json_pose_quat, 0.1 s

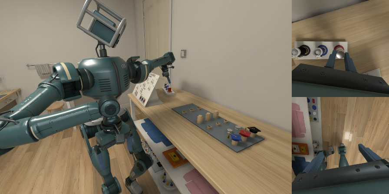R 379 -173 108, 0 0 -100, 0 -100 0, 110. L -105 767 140, 26 21 -94, 64 -77 0, 26. Base. Camera 750 -343 484, -70 62 -34, 68 74 -5
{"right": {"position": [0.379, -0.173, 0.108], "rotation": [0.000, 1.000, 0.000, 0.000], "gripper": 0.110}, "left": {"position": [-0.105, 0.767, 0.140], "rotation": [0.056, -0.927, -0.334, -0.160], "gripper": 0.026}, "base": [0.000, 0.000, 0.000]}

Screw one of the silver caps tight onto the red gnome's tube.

{"left": {"position": [-0.109, 0.763, 0.126], "gripper": 0.017}}
